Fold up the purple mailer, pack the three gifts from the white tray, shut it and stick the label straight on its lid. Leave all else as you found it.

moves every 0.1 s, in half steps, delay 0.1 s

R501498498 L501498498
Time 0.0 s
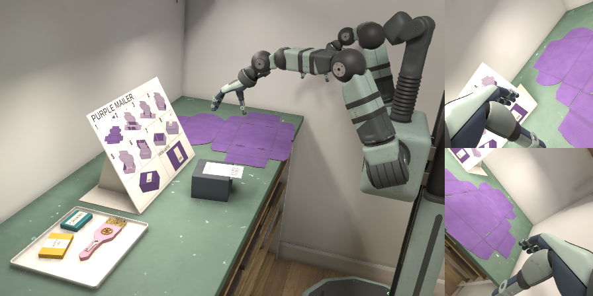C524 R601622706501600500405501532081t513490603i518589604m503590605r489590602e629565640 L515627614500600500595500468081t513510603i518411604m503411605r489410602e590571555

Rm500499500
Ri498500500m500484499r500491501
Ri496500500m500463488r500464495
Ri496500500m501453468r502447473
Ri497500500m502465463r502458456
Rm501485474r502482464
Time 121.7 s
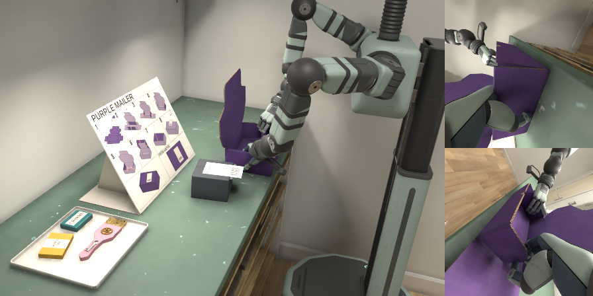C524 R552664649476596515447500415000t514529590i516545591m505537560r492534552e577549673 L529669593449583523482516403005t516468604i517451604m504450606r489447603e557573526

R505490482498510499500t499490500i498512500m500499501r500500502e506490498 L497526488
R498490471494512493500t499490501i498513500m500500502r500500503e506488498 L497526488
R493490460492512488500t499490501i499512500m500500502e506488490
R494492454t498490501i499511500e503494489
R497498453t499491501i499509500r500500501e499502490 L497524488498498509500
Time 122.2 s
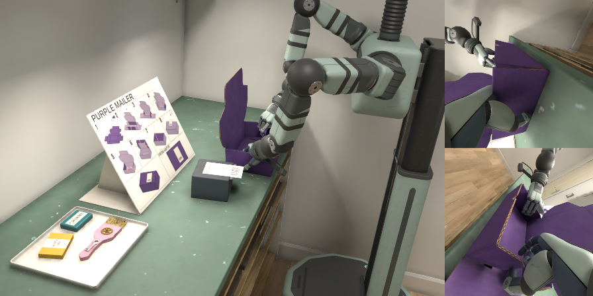C524 R552662642483598513440500420021t513515591i514562592m505536562r492534555e578546672 L530670593449583523482516403005t515468604i517451604m504449606r489447603e556573526

R504502455500502500500t500492501e498506484
R512502459t500494501e498506484
R517502464e496506495
R519502472t501498500e496506495
R512500484e498502494
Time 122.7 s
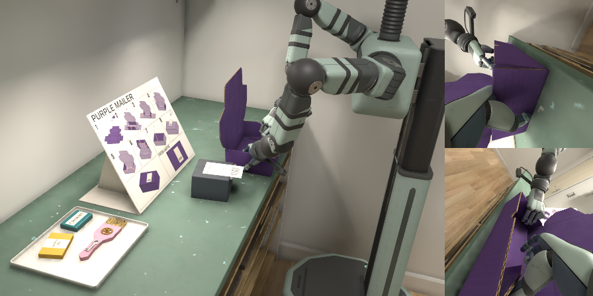C524 R554662631484598513439500421035t512505593i513569591m505536563r492534555e577548669 L529670593449583522482515403005t515468604i517451604m504449606r489447603e556573526

Rt502500500e499504498
hold
Rt502501500
R500500500t502501500
hold
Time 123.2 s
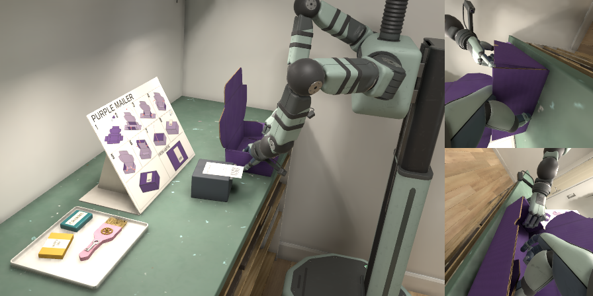C524 R555662630483598513439500421034t513506593i513569591m505536563r492534555e577548669 L529670593449583522482515403005t515468604i517451604m504449606r489447603e556573526

Rt502501500
Rt501501500
R499502498
R497502497
Rt500501499
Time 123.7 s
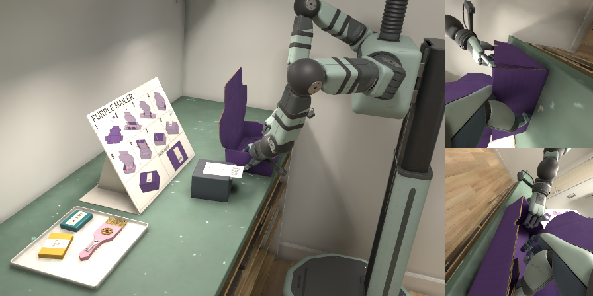C524 R555662630484598513439500421033t514507593i513569591m505536563r492534555e577548669 L529670593449583522482515403005t515468604i517451604m504449606r489447603e556573526

hold
hold
R502500499500502500500t500501500 L497524490496498509500
R504500499e498504509 L498524492492498510500
R503500497500504500500e497506513 L498524492491500511500
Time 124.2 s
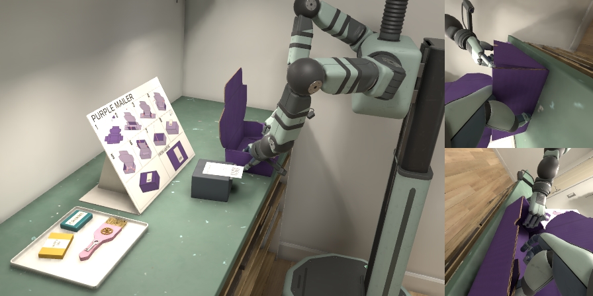C524 R556662630484598513438500421032t514508592i513569591m505536563r492534555e577548669 L529670593448583520482512402005t515468604i517451604m504449606r489447603e556573527

R504500499500506500500t499500500e497506511 L498524492491500511500
R504498499500506500500 L498524492489498511500
R503498497500504500500t500499500 L498524492491498511500
L497522490494498508500
Rt502499501
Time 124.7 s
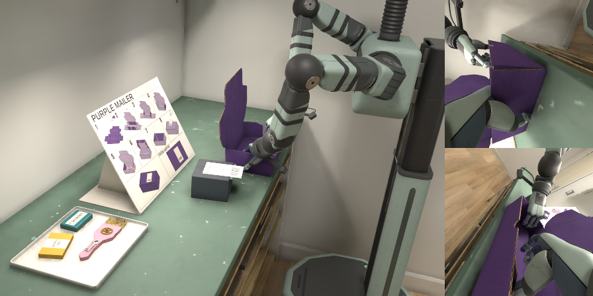C524 R556662629484598513435500424032t512508592i513569591m505536563r492534555e576549670 L529670593445582515481506402005t515467604i517451604m504449606r489448603e555571529

R500500500
Rt503499500
hold
Rt503499500
hold
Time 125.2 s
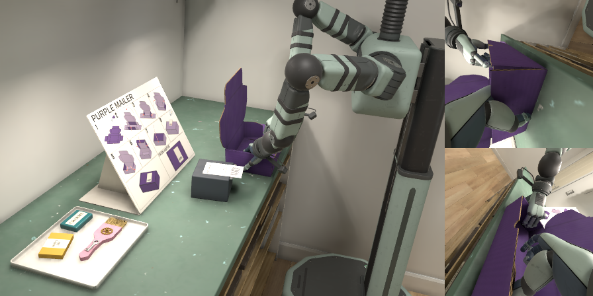C524 R556662629484598513436500424033t515507592i513569591m505536563r492534555e576549670 L529670593445582515481505402005t515467604i517451604m504449606r489448603e555571529

Rt502499500
hold
hold
L498524492
R499500502500502500500 L498524494
R492498517500506500500 L498524494
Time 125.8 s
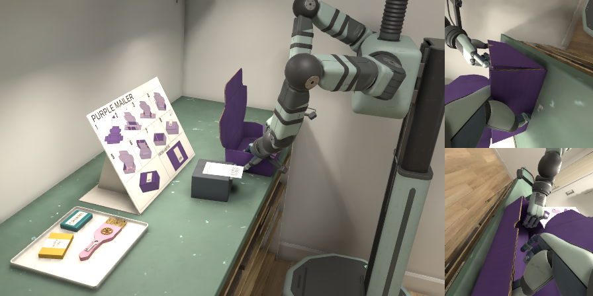C524 R556662630484598513435500424033t516507592i513569591m505536563r492534555e576549670 L529670593445582515482505402005t515468604i517451604m504450605r489448603e555571529

R485496535500510500500 L499524496
R484498548500508500500
R488498553 L499526496
R499500550t497501500 L499526496
R505494546498502501500t496501500
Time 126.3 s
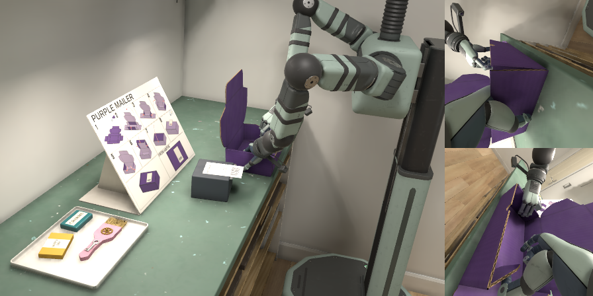C524 R554662641485598514431500427033t516507592i513569591m505536563r492534555e578548680 L530670594445582514482505402005t515469604i517452603m504450605r489449603e555571530

R496470545492514500500t497502499
R485446544484526502500
R486452541480530503500t500502499
R492468539483532505500t500502499
R500488539485534506500
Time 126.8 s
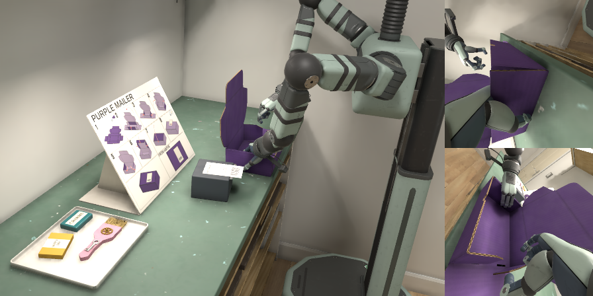C524 R551651654483599504416488448030t513510591i513569591m505536563r492534555e585542694 L530670594445582514482505402005t515469604i517452603m504451605r489449603e555571530

R508502535487532506500
R511508534487534506500
R511508532486534508500
R509510533488532508500
R504514528487530506500
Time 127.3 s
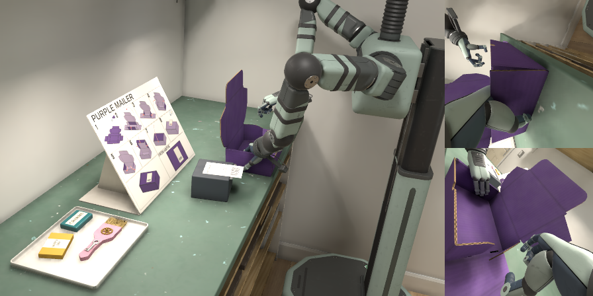C524 R554653662478598498406478476030t513510591i513569591m505536563r492534555e586549705 L530670594445582514482505402005t515469604i517452603m504451605r489449603e555571530

R488528518491520507500
R470542512496508509500
R462550506499502511500
R465546499498500509500
R481528491499502504500
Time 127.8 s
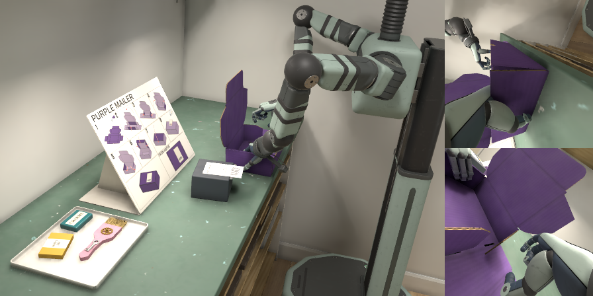C524 R547663665471595495406470486030t513510591i513569591m505536563r492534555e583566710 L530670594445582514482504402005t515469604i517452603m504451605r489449603e555571530

R499510482501504504500
R510502468500508506500
R513502455500512506500
R507502448500516508500
R498502447498518509500
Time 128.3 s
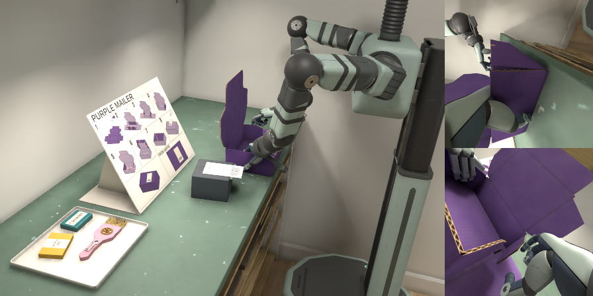C524 R548665654464593499407464496030t513510591i513569591m505536563r492534555e577575704 L530670594445582514482505402005t515469604i517452603m504451605r489449603e555571530

R488504447500520508500
R479504454501524510500
R472504460501524510500
R468504465500520508500
R468506476502516506500
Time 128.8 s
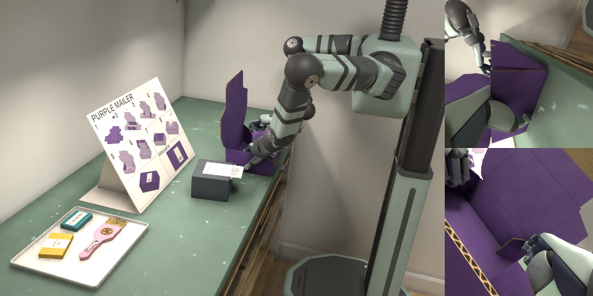C524 R542665644457590507411457516030t513510591i513569591m505536563r492534555e577595701 L530670594445582514482505402005t515469604i517452603m504451605r489449603e555571530

R470504481502512506500
R480502489501506504500
hold
R498500499
hold
hold
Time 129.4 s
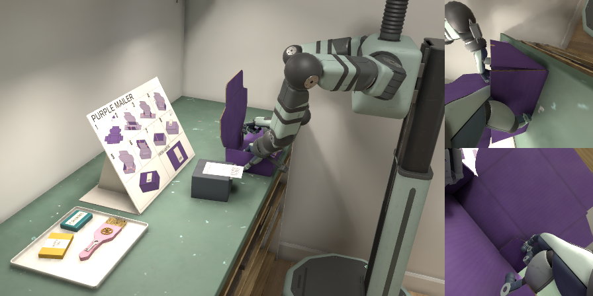C524 R538666642456589510413455519029t513510591i513568591m505536563r492534555e577599698 L530670594445582514482505402005t515469604i517452603m504451605r489449603e555571530

hold
R503500503
R520498513499490496500
R538496527498478492500
R545496542499474488500
R537496550500474485500
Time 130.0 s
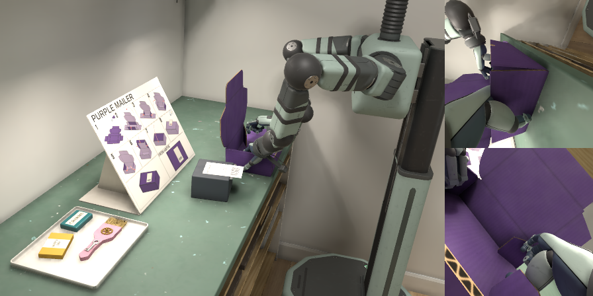C524 R545665647459591503409459507030t513510591i513568591m505536563r492534555e577589702 L530670594445582514482505402005t515469604i517452603m504451605r489449603e555571530

R523496554499474488500
R515494554499476490500e498410486 L498524494
R519476547504482491500e507420494 L498520494
R532458539508484492500e516424506 L499514498
R537448536508484492500e527424513 L502508499
